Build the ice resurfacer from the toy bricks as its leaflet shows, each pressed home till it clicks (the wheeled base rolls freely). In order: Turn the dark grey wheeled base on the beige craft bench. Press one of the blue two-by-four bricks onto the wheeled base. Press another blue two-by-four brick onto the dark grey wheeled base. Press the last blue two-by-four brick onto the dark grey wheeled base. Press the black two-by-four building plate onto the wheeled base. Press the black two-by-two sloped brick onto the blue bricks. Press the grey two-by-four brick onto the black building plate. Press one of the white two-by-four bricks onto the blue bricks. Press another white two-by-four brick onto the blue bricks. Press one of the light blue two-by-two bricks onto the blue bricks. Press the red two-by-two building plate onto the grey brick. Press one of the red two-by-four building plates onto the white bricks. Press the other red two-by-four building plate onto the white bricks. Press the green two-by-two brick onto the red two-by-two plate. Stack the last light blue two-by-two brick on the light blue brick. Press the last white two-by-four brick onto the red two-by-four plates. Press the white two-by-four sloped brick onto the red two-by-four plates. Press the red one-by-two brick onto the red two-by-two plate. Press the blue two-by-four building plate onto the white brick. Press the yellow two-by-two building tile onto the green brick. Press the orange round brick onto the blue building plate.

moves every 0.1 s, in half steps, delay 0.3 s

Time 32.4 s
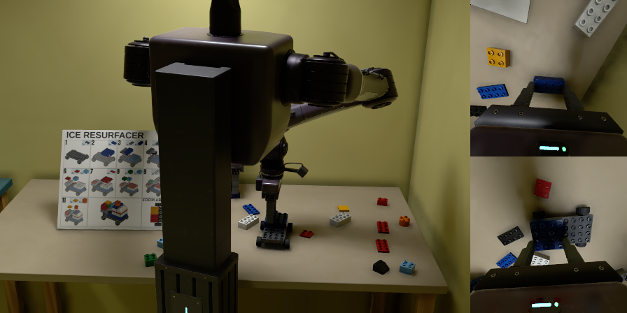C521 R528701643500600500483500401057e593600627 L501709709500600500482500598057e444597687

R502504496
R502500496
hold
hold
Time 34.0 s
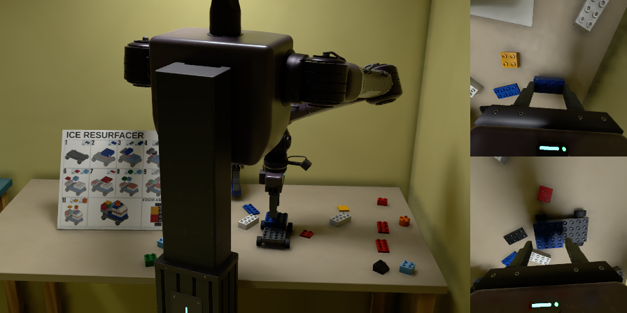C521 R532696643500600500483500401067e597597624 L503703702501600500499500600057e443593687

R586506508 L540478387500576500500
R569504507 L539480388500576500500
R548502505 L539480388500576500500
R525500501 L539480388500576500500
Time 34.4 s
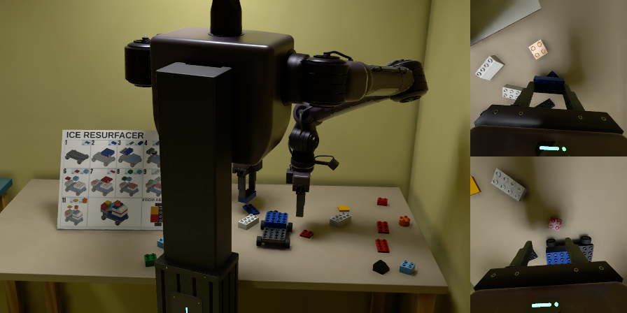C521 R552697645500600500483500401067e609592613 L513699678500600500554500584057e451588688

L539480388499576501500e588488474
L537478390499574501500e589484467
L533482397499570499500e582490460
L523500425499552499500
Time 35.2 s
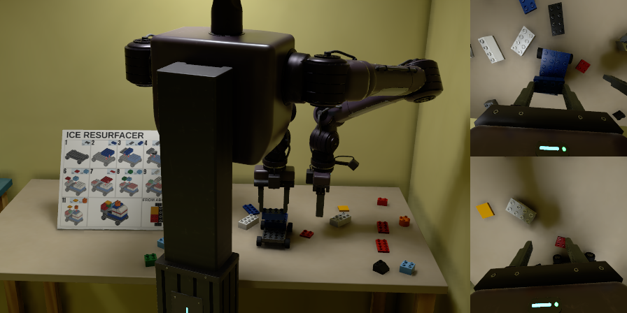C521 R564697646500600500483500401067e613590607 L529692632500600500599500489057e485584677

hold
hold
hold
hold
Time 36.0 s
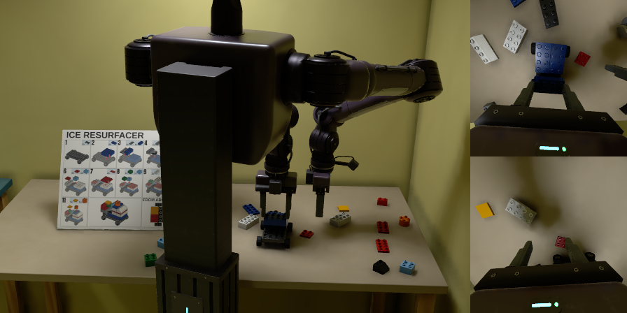C521 R564698646500600500483500401067e613590607 L530694629500600499599500484057e487586676

L497506500501500501500
L497514503
L496520504
L496524504
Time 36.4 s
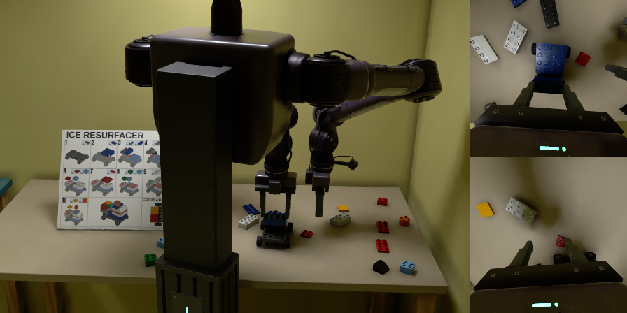C521 R564698647500600500483500401067e613590607 L530694630500600499599500484057e487586676

R496500498 L497518503
L497510500
L499504499
R499498499 L500502497
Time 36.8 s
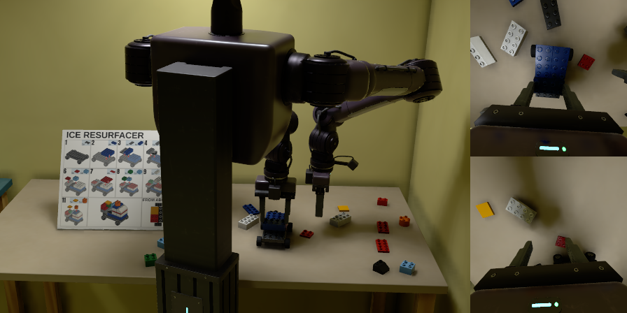C521 R564698647500600500483500401067e613590607 L530699631499600500599501484057e487588675

L501502499
L503502497
L500510497
L499518499
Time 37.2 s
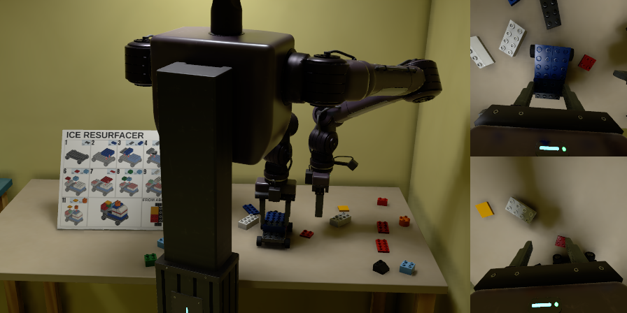C521 R563698647500600500483500401067e613590607 L530700631500600500599500484057e487589675

L497524500500500497500
L497528500
L497526500
L496524501
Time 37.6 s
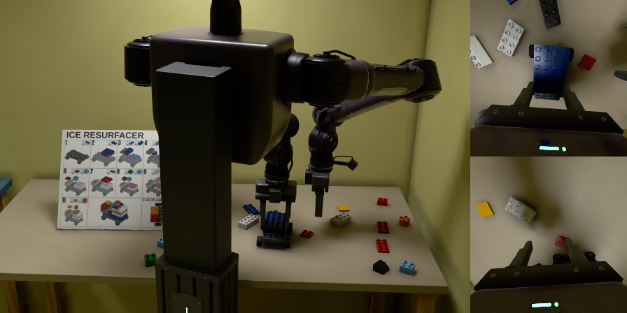C521 R563698646500600500483500401067e613590607 L530701630500600500599500484057e488590674

L497514503
L497504503
L497500500
hold
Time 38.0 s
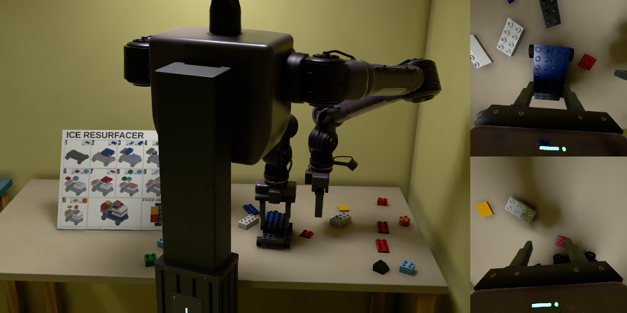C521 R563698646500600500483500401067e613590607 L530701630500600500599500484057e488590675

hold
hold
hold
hold
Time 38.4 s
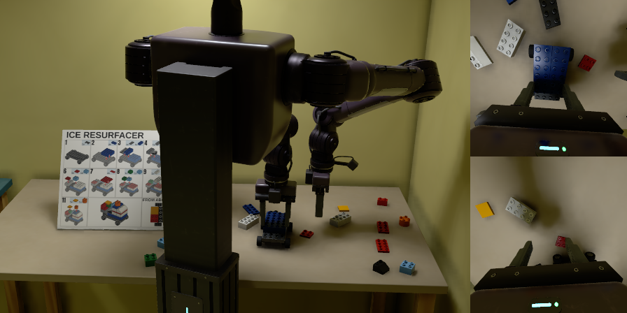C521 R564698647500600500483500401067e613590607 L530701631500600500599500484057e487590675

hold
hold
hold
hold
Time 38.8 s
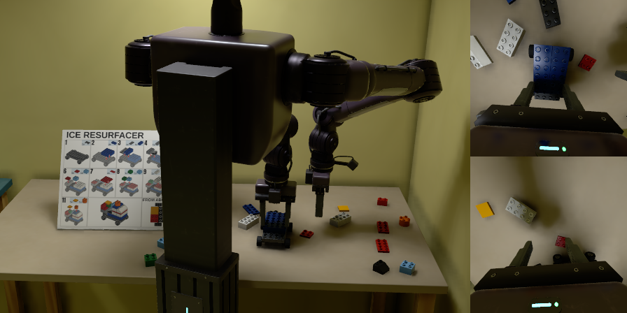C521 R564698647500600500483500401067e613590607 L530701631500600500599500484057e487590675

L496500498500500500510
L496498498
hold
hold
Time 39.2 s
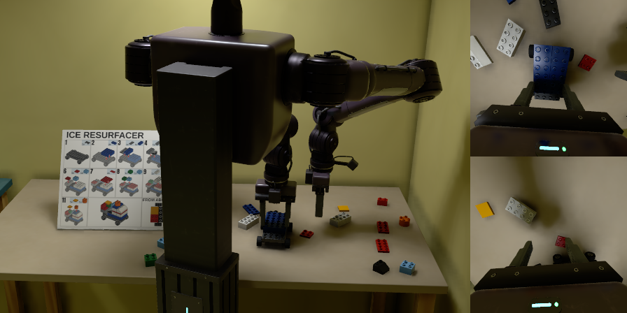C521 R564698647500600500483500401067e613590607 L530701631500600500599500484057e487590675

hold
R499498499500496500483 L500494500
R509500495500480500500 L500472503
R517500489500462500500 L501454513500504500495
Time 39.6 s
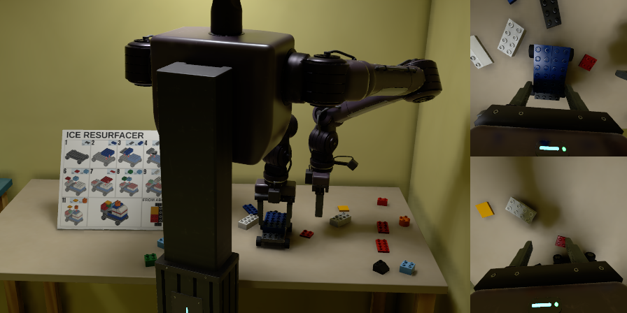C521 R563698647500600500483500401067e613590607 L530701631500600500599500484067e487590675

R522500488500452500500 L506464548500524500500
R525500488501450499500e508482490 L515486587500546500500e482454516
R525502488500450500500 L518506608500556500500
R525502488500448500500 L520514614500556500500
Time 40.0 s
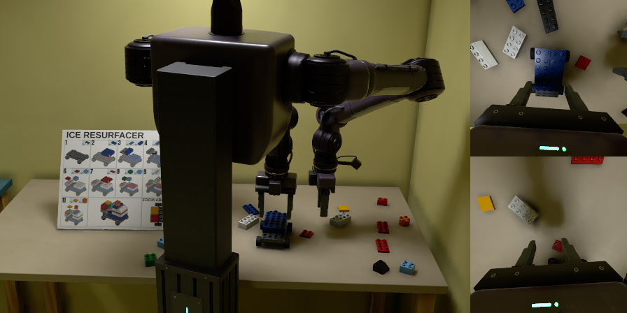C521 R566698645499600500503500400050e614589605 L531695633500600500598500480067e486587676

R523500487500448500500 L522518616500556500500
R522500485500448500500 L522518616500558500500
R523500487501450499500e509504478 L520516614501560499500e500518503
R526502487501450499500e510508475 L520516614500558497500e493540504
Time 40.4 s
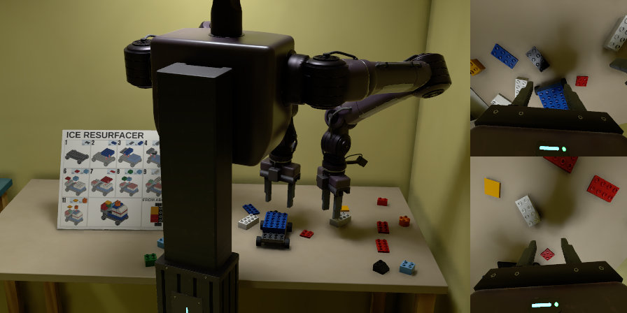C521 R572698643499600500542500409050e616585602 L535696657500600500582500442062e483579679

R523502487500448500500e511508474 L519518616500558500500e499554496
R523500490500448500500e508506476 L519516610501556499500e512556489
R523500487499450499500 L513514588501544499500e521550484
R525502486500450500500e507502480 L509510563501532499500e523544481
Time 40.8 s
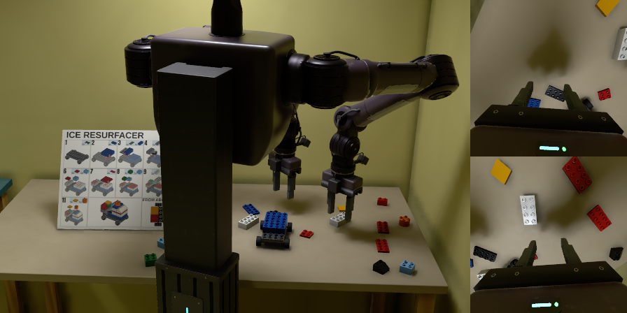C521 R578699640500600500573501432050e619585597 L541700683500600500549500413062e482582679

R523500487500448500500e508508473 L504504531501518499500e518528487
R523500487501448499500
R523500487501450499500
R523500487500450500500e504504480 L497496500500500500500
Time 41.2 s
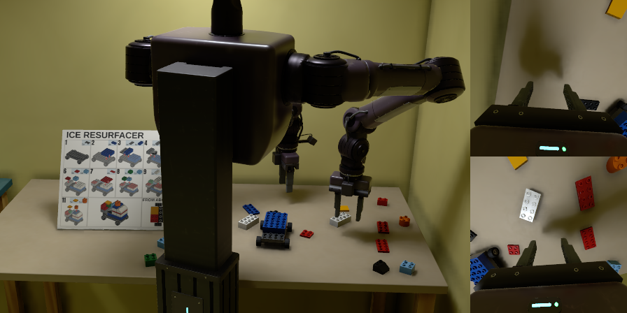C521 R583699638499600500592500461050e621585591 L544703700500600500522500403062e485592676

R525502488500448500500e504504480
R525502488500448500500e504500483
R523500487500450500500e502502485
R523500487500450500500e504506478
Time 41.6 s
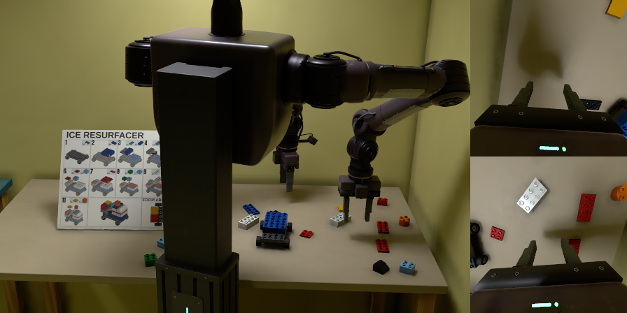C521 R590700635500600500600500504050e622586585 L544703701500600500520500402062e485593676

R523500487500448500500
R523500487500448500500
R522500488500452500500
R520500490500458500500e502506482
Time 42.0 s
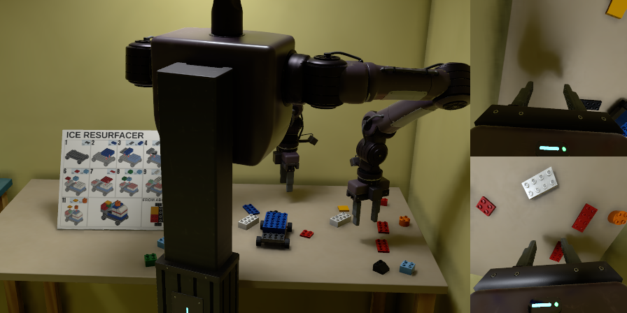C521 R595700633499600500591500542050e623586580 L544703701500600500520500402062e486593676

R510500493501474499500e501508489
Re499508499
hold
hold
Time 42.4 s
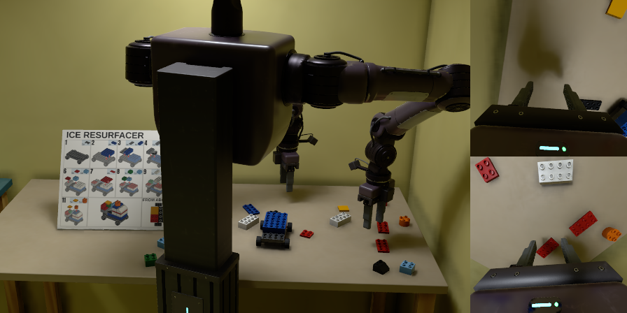C521 R600701630499600500572501570050e624586576 L544703701500600500520500402062e486593676

hold
hold
L494498497
hold
hold
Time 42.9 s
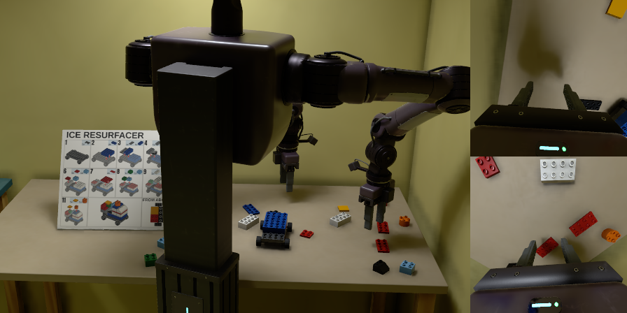C521 R600701630500600500571500571050e624587575 L544703701500600500520500402062e486593676

hold
B496500500
B485498500
L496496496 B470497500
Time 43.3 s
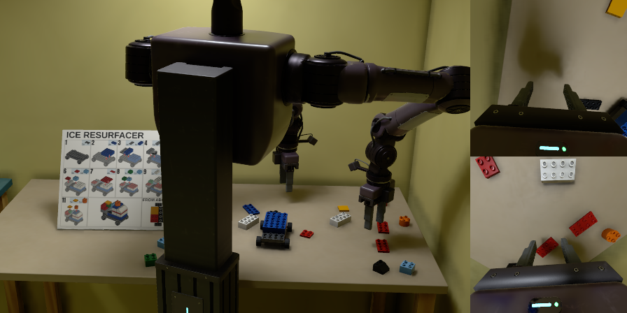C521 R600701630500600500571500571050e624587575 L544703701500600500520500402062e485593676

B456495500
B448495500
B446494500
B451495500
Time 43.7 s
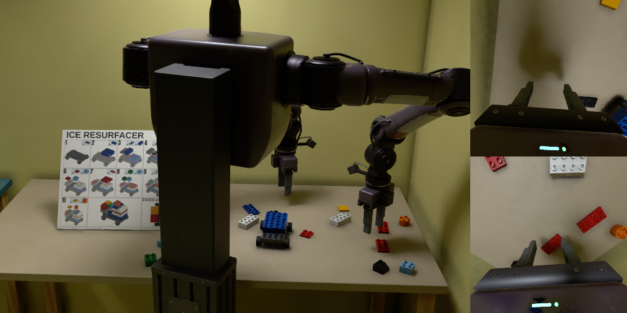C521 R598702623500600500571500571050e622587568 L542704694500600499520499402062e483593670

B461496500
B475498500
hold
hold
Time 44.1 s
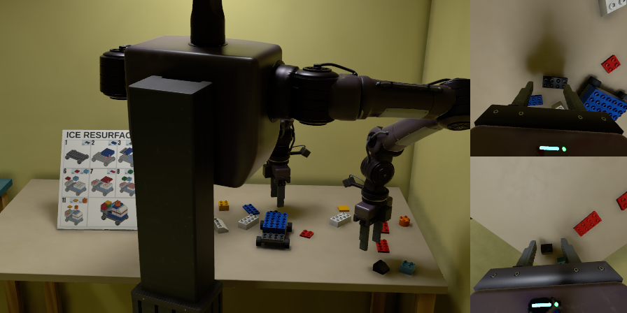C521 R591700601500600501571499571050e615587546 L535702672500600500520500402062e476593648

hold
R499498499
R498494491500500500500
hold
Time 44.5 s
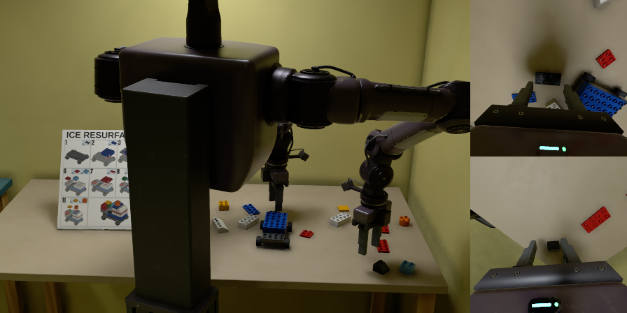C521 R589701596500600500571500571050e613587541 L533703667500600500520500402062e475594641

hold
hold
R497500503
hold
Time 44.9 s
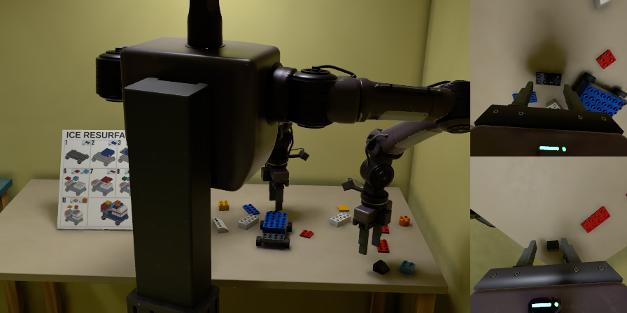C521 R590701596500600500571500571050e613587541 L533703667500600500520500402062e474593642

L497500497
L497518497
L497538500e517548477
L499540501e518554473
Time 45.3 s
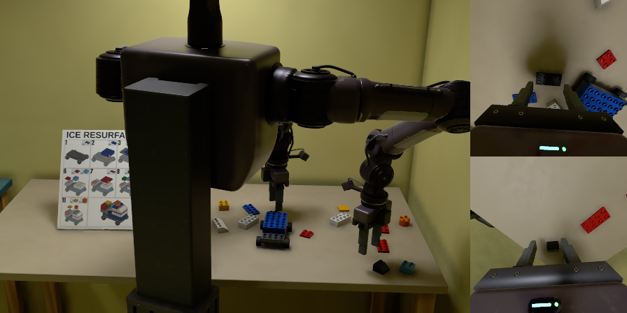C521 R590701596499600500571500571050e613587541 L533704667500600500520500402062e475593641

R500498500 L499532499e517544474
L496518498e511526482
hold
hold
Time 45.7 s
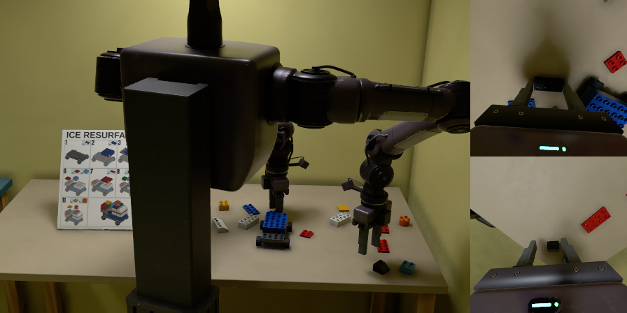C521 R590701596500600500571500571050e613587541 L533711668500600499520500402062e477600638

L496500498500498500482
hold
hold
hold
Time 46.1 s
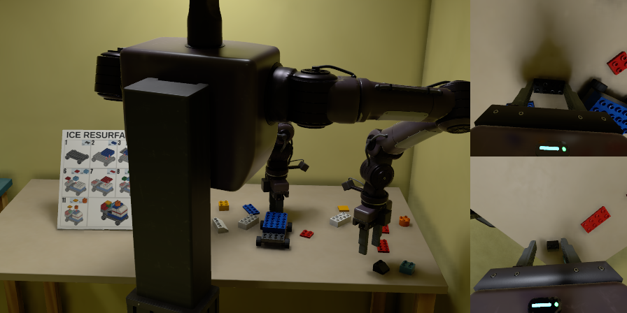C521 R590701596500600500571500571050e613587541 L533712668500600500520500402062e477603637

hold
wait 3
L495474494
L495446488500498500500
L493428474500486500500
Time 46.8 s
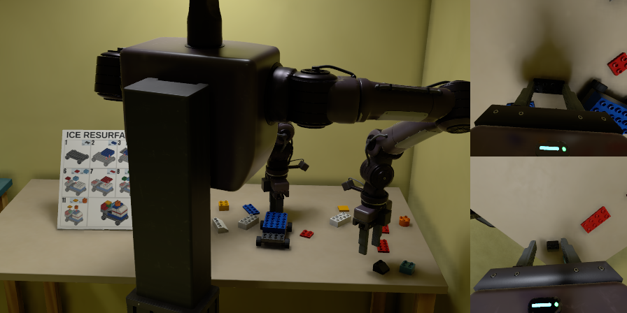C521 R590701596500600500571500571050e613587541 L534712668500600500521500402057e477603637

L490430450500468500500
L488448424500444500500
L487470403500424500500
L486486393499414501500
